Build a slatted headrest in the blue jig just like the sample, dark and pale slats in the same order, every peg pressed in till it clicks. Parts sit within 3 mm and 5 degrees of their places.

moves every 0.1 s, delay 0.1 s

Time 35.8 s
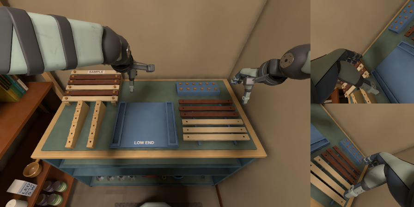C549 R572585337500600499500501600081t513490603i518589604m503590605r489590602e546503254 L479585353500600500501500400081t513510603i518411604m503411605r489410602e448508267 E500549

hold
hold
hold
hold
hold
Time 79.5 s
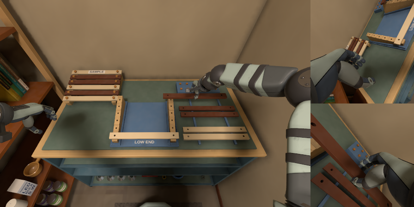C549 R549630377502600499499501600025t513521604i520558606m505558606r492534548e576545299 L403602318500600500466500406045t513489604i518432605m503432606r489432602e419507252 E500549

R451506469r500501499
R450507469499499500500
R451507469e471501507
R451508468
R452508469
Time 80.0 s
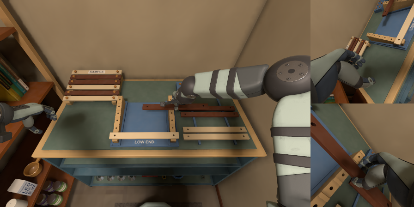C549 R523634361503600499498501600025t513521604i520558606m505558606r492535547e563542302 L403602318500600500466500406045t513489604i518432605m503432606r489432602e419507252 E500549

R451508469
R452508469
R453509469
R456509471
R467511478
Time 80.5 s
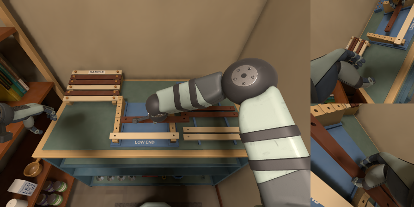C549 R497639346503600499498501600025t513521604i520558606m505558606r492535547e542544303 L403603318500600500466500406045t513489604i518432605m503432606r489432602e419508252 E500549

R481512487
R493508494
hold
Rt500514496r499501500
hold
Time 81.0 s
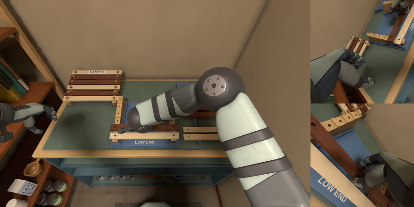C549 R487643339503600499498501600025t513521604i520558606m505558606r492535547e532548302 L404603318500600500466500406045t513489604i518432605m503432606r489432602e420507252 E500549

hold
hold
R501499500
R502499500
hold
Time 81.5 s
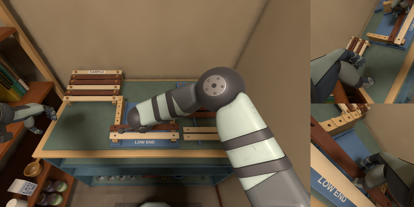C549 R487643340503600499498501600025t512520604i520558606m505558606r491536547e532548302 L404603318500600500466500406045t513489604i518432605m503432606r489432602e420507252 E500549

hold
hold
R501504501501500501500
R501509502501501503500
R501508503501501503500
R501502504502500501500
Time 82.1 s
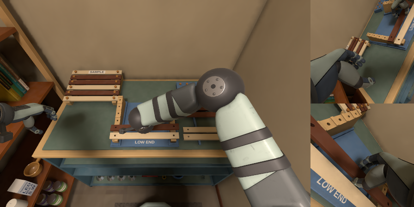C549 R488645340501600499499501600025t512520604i520558606m505558606r491536547e532550303 L404603318500600500466500406045t513489604i518432605m503432606r489432602e420507252 E500549

R501500502503500500500
R500500500504500500500
hold
hold
hold
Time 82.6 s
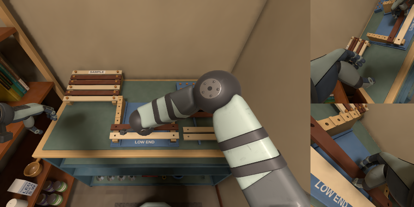C549 R487646342501600504499496600025t512520604i519557606m505557605r491536547e531551303 L404603318500600500466500406045t513489604i518432605m503432606r489432602e419508253 E500549

Rt501511498i500495499m500495499
R501499499t500504500i500499500m500499500
Rt500500499i500501500m500501500
Rt500500499
R501499499i500501500m500501500
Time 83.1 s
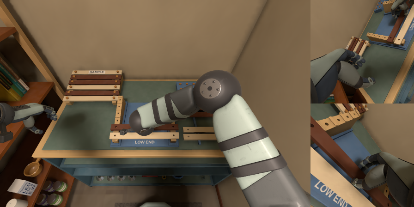C549 R487646342501600504499496600028t512518604i520558606m505558606r491536547e531551303 L404603318500600500466500406045t513489604i518432605m503432606r489432602e419508252 E500549

Rt500499500i500501500m500501500
Rt500498501i500503500m500503500
hold
Rt500499500
Ri500502500m500502500r500499502
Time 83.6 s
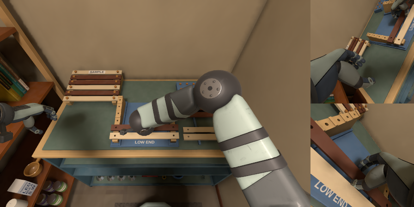C549 R487646342501600504499496600033t512515605i520561606m505561606r491536547e531551303 L404603318500600500466500406045t513489604i518432605m503432606r489432602e419508252 E500549

hold
R501499499t501501500r500499504
R501497499r501499505
R502489499m500500499e506496500
R506481499r500499504
R522479500i500499500
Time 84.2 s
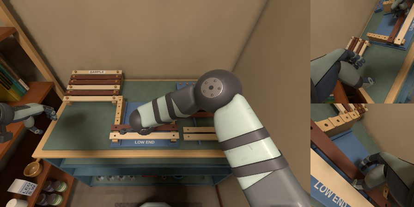C549 R488644342501600504499496600034t512516604i520563606m505563605r492534553e532550302 L404603318500600500466500406045t513489604i518432605m503432606r489432602e420507252 E500549

R539483500
R552491501r500500501
R556499502499500500500
R557503502
R557504501e553501497
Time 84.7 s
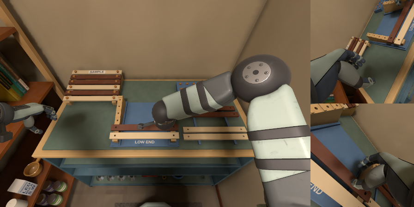C549 R507638342500600503499497600033t512516604i520562606m505563605r491534555e551542302 L404602318500600500466500406045t513489604i518432605m503432606r489432602e419507252 E500549

R556504501
R557505501499500500500
R557505502
R558505501499500499500
R558506501
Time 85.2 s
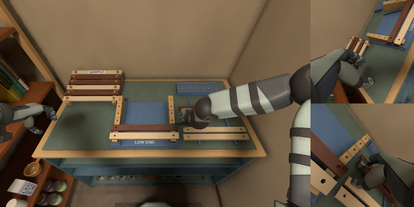C549 R536641343500600502499498600033t512516604i520562606m505563605r491534556e578542297 L403603318500600500466500406045t513489604i518432605m503432606r489432602e419508252 E500549

R557506501e548512475
R556507501499500500500e545514473
R557508501e539514472
R554509501e532514474
R546510501500500499500e524515480
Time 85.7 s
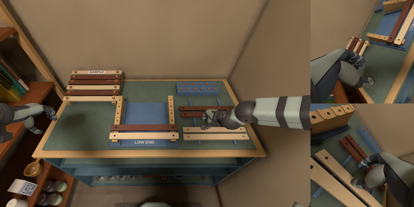C549 R565645344500600500499500600033t512516604i520562606m505563605r491534556e602548284 L403603318500600500466500406045t513489604i518432605m503432606r489432602e419508252 E500549

R529514500
R512516499
R503512499
hold
hold
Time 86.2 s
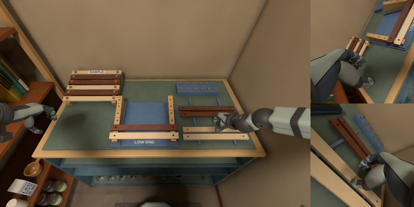C549 R578652344501600500499500600033t512516604i520562606m505563605r491534556e609554279 L403603318500600500466500406045t513489604i518432605m503432606r489432602e419508252 E500549

hold
hold
hold
R499499500
R498499500
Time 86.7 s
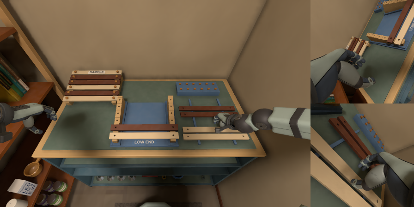C549 R578652344501600500499500600033t512516604i520562606m505563605r491534556e609554279 L403602318500600500466500406045t513489604i518432605m503432606r489432602e419508252 E500549

hold
hold
hold
R498506499
R497513500499499501500
R497516501
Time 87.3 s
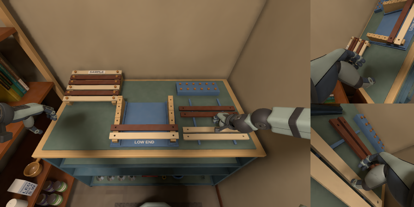C549 R577653345501600500499500600033t512516604i520562606m505563605r491534556e608554280 L403603318500600500466500406045t513489604i518432605m503432606r489432602e419508252 E500549

R498515501
R499509501
R500503502
R500499503
R500499503
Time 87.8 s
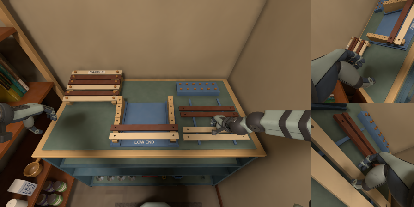C549 R577659346500600499498501600033t512516604i520562606m505563605r491534556e606557283 L403603318500600500466500406045t513489604i518432605m503432606r489432602e419508252 E500549

R500498501
R500498498
R500501496
R500504496
R500504497
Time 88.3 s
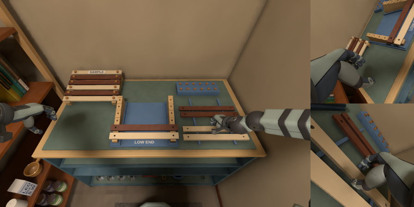C549 R577658346500600499498501600033t512516604i520562606m505563605r491534556e606557284 L403603318500600500466500406045t513489604i518432605m503432606r489432602e419508252 E500549

hold
hold
hold
R501500499t500503500i500495499m500497500
Rt500505500i500494499m500496500
Ri500495500m500496500
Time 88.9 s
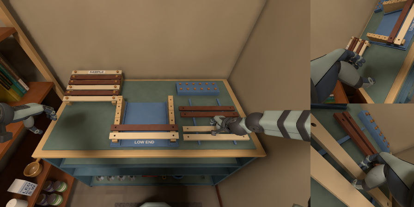C549 R577660346500600499498501600032t512517604i520561605m505562605r491534556e606558284 L403603318500600500466500406045t513489604i518432605m503432606r489432602e419508252 E500549

Rt500499500i500501500m500496500
Rm501496500
Rt500504500i500498500m501500500
Rt501511498i500495499m500499499r500500498
R500498499t501516496i499492498m499496498
R500490499t501515496m499494498r500500497
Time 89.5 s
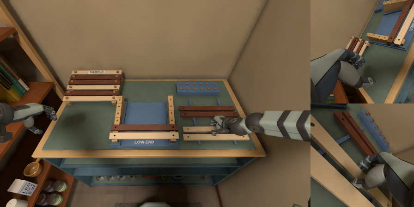C549 R577660346500600499498501600027t513519605i520558605m506559605r491534555e606558284 L403603318500600500466500406045t513489604i518432605m503432606r489432602e419508252 E500549

R499480499i499492498m500493498
R496466499r500500498
R490457499r500500498
R478457500r500500498
R465467501e481479509
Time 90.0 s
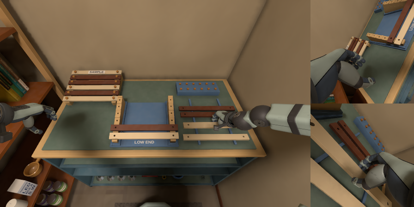C549 R575647346500600499498501600025t512520604i520558605m505558605r491534551e607551280 L403602318500600500466500406045t513489604i518432605m503432606r489432602e419508252 E500549

R454481502500500499500r500501498e471484521
R448492502e464489528
R445497501
R445499500r500501498
R447499500
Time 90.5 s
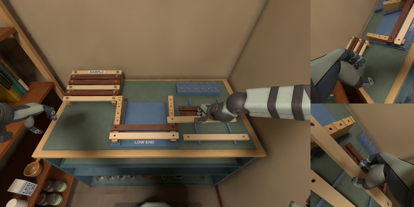C549 R552638347501600499498501600025t512520604i520558605m505558605r491535549e592542290 L403603318500600500466500406045t513489604i518432605m503432606r489432602e419508252 E500549

R447499500
R446499501
R446500501
R448500501
R448499500e454509510
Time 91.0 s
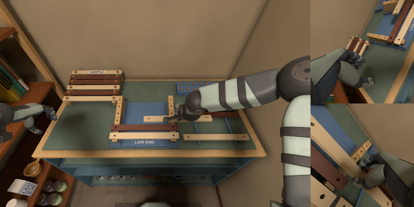C549 R524638348502600499498501600025t512520604i520558605m505558605r491536547e566541300 L403603318500600500466500406045t513489604i518432605m503432606r489432602e419508252 E500549

R447499500500500500500
R449500500
R449500501
R452500501
R466504500
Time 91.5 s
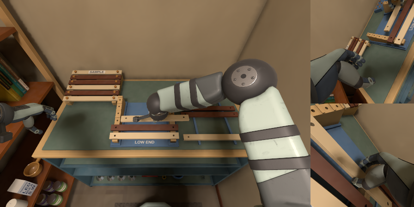C549 R497638349502600499498501600025t512520604i520558605m505558605r491536547e542545303 L403603318500600500466500406045t513489604i518432605m503432606r489432602e419507252 E500549

R482507500
R494506499t502513497
R500502499500500500500
hold
hold
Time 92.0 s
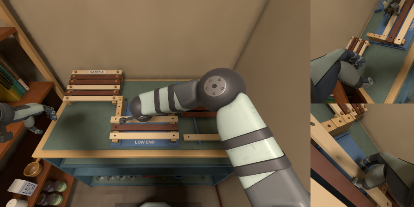C549 R487641349502600499499501600025t513520604i520558605m505558605r491536547e533549302 L404603318500600500466500406045t513489604i518432605m503432606r489432602e420507252 E500549

hold
hold
hold
R502499499
hold
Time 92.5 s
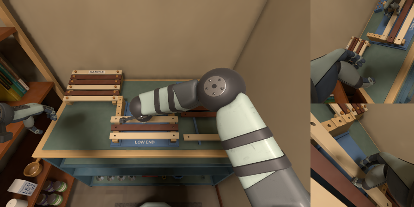C549 R487641349503600499498501600025t513520604i520558605m505558605r491536547e533549302 L404603318500600500466500406045t513489604i518432605m503432606r489432602e420507252 E500549

hold
hold
R502504500500499500500
R502508502499499501500
R502506504
R501502504501500501500
